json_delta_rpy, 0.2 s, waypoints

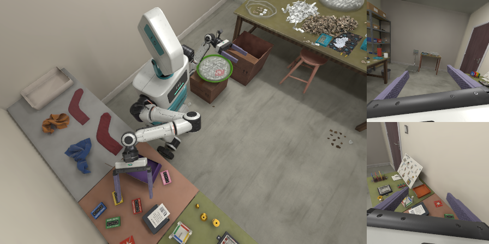R 298 -599 431, 50 -71 -50, -80 -59 5, 128. L 352 440 355, 98 -17 -7, -14 -94 32, 128. Base. Camera 555 -495 1280, -28 33 -90, 85 52 -7

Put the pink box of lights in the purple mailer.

{"right": {"position": {"x": -1.5, "y": -0.3, "z": 0.2}, "rotation": {"roll": 0.0, "pitch": 0.0, "yaw": -0.1}}, "left": {"position": {"x": 0.0, "y": -0.2, "z": 0.3}}, "base": {"forward": 0.0, "left": 0.0, "turn_left": -6.0}}
